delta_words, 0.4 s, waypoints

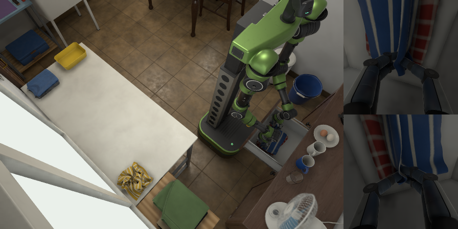R 660 1778 559, 24 96 -14, 72 -27 -64, 0, tips 0 -5 141, 12 7 145, -12 8 145. L 780 1778 696, 14 96 -25, -72 27 64, 0, tips 0 7 142, 12 -8 145, -12 -7 144. Base. Camera 1827, -3 91 42, 100 3 0

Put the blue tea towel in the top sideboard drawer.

R left 1 away 1 tipaway 3 tipleft 4t500498501i500500499m500499499 L left 5 up 1 away 5 tipaway 4 tipleft 3t500501501i500499500m500498500 B500500500
